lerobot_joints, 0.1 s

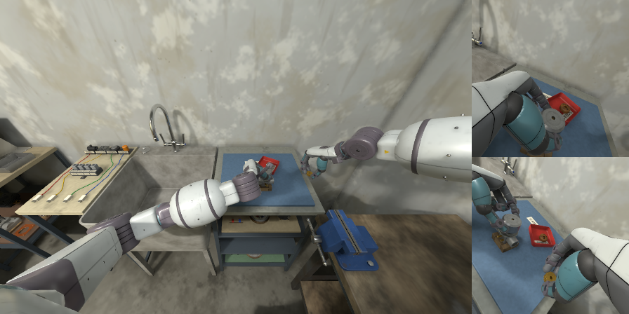R joints 123 50 -125 103 -96 30 -160, 734 -190 159, 0 1 -100, 79 61 0, 17, tips 22 40 153, 34 76 154, 9 79 154. L joints 52 32 -57 116 -2 -75 125, 725 7 124, 53 -57 -63, -73 -68 0, 30, tips 21 -23 153, 22 -92 155, 9 -56 79. Torso joints 527. Camera 163 19 655, 76 18 -62, 23 -97 0
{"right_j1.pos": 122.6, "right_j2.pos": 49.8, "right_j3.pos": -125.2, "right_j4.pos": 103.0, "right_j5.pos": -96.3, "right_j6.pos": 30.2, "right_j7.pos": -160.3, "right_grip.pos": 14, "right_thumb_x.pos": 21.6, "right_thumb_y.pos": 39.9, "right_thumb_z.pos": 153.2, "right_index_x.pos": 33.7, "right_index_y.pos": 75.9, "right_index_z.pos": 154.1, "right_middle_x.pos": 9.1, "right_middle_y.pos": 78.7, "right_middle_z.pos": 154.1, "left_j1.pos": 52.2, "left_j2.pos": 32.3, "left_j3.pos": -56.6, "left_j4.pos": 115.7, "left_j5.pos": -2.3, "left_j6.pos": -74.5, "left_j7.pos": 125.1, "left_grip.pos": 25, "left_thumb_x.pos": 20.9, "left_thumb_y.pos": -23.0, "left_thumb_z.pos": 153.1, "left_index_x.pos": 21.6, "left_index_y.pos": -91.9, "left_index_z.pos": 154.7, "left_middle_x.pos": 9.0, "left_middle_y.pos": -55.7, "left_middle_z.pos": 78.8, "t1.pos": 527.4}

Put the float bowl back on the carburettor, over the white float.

{"right_j1.pos": 122.6, "right_j2.pos": 49.8, "right_j3.pos": -125.2, "right_j4.pos": 102.9, "right_j5.pos": -96.2, "right_j6.pos": 30.2, "right_j7.pos": -160.4, "right_grip.pos": 2, "right_thumb_x.pos": 22.5, "right_thumb_y.pos": 49.6, "right_thumb_z.pos": 150.2, "right_index_x.pos": 33.3, "right_index_y.pos": 73.0, "right_index_z.pos": 153.0, "right_middle_x.pos": 8.4, "right_middle_y.pos": 72.9, "right_middle_z.pos": 152.2, "left_j1.pos": 51.8, "left_j2.pos": 32.1, "left_j3.pos": -56.7, "left_j4.pos": 115.4, "left_j5.pos": -2.7, "left_j6.pos": -74.1, "left_j7.pos": 125.2, "left_grip.pos": 13, "left_thumb_x.pos": 22.4, "left_thumb_y.pos": -40.8, "left_thumb_z.pos": 150.3, "left_index_x.pos": 23.6, "left_index_y.pos": -74.3, "left_index_z.pos": 151.7, "left_middle_x.pos": 9.0, "left_middle_y.pos": -55.8, "left_middle_z.pos": 78.7, "t1.pos": 527.5}
